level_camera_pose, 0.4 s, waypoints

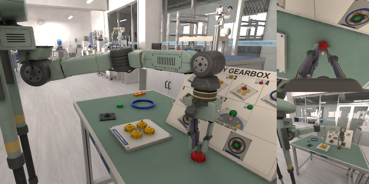R 187 300 475, 0 100 0, 71 0 -71, 23. Base. Camera 354, 0 27 96, 100 0 0
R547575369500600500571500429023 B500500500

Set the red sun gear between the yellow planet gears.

R547575369500600500571500429007
